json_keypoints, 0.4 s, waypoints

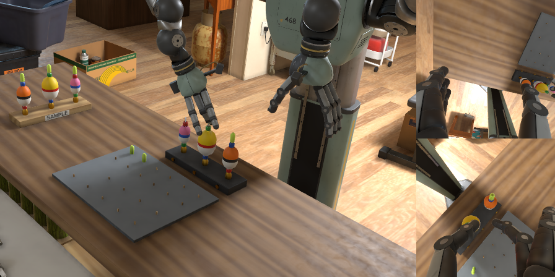R 421 -120 205, -25 43 -87, 83 55 3, 22, tips 0 -20 145, 23 99 133, 0 19 147, -23 102 129. L 527 190 346, 0 0 -100, 0 -100 0, 126, tips 0 76 145, 23 -74 147, 0 -74 147, -23 -74 147. Base. Camera 1559 603 844, -75 -47 -46, -57 82 8
{"right": {"points": [451.2, -172.0, 309.0, 403.9, -132.0, 204.2, 438.7, -109.0, 205.5], "thumb": [0.0, -20.3, 144.9], "index": [23.0, 98.8, 132.6], "middle": [0.0, 19.2, 146.8], "ring": [-23.0, 101.9, 129.3]}, "left": {"points": [527.1, 189.7, 465.6, 526.7, 116.6, 345.7, 526.7, 262.7, 345.6], "thumb": [0.0, 75.7, 144.9], "index": [23.0, -74.1, 146.5], "middle": [0.0, -74.0, 146.5], "ring": [-23.0, -74.0, 146.5]}, "base": [0.0, 0.0, 0.000]}

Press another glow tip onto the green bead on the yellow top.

{"right": {"points": [478.4, -305.5, 258.4, 438.2, -257.0, 154.1, 477.2, -242.0, 154.5], "thumb": [0.0, -20.4, 145.0], "index": [23.0, 102.2, 129.2], "middle": [0.0, 19.3, 146.8], "ring": [-23.0, 102.0, 129.3]}, "left": {"points": [527.4, 189.0, 465.9, 527.0, 116.0, 345.9, 527.0, 262.1, 346.0]}}
